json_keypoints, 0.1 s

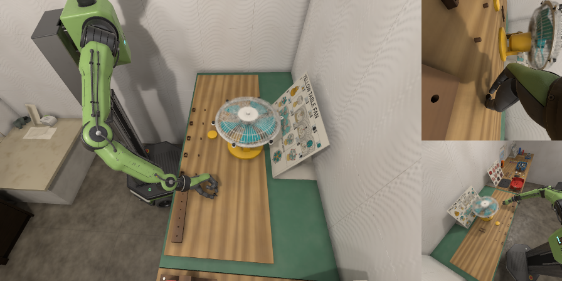R 346 -618 22, 48 -52 -71, 76 65 3, 8, tips 14 31 124, 15 63 125, 6 44 75, -10 41 66. Base. Camera 297 -998 887, 10 60 -79, 97 -25 -7
{"arm": {"points": [288.4, -555.4, 107.0, 335.1, -627.2, 21.8, 356.4, -609.0, 22.7], "thumb": [14.5, 30.6, 124.4], "index": [15.4, 63.0, 125.4], "middle": [6.1, 44.1, 74.5], "ring": [-9.8, 40.6, 65.9]}, "base": [0.0, 0.0, 0.000]}

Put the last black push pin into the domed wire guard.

{"arm": {"points": [288.0, -555.1, 106.0, 335.0, -627.2, 21.3, 355.8, -609.6, 22.2], "thumb": [14.7, 33.0, 124.5], "index": [15.3, 60.8, 125.4], "middle": [6.0, 44.0, 74.5], "ring": [-9.8, 40.6, 66.0]}}
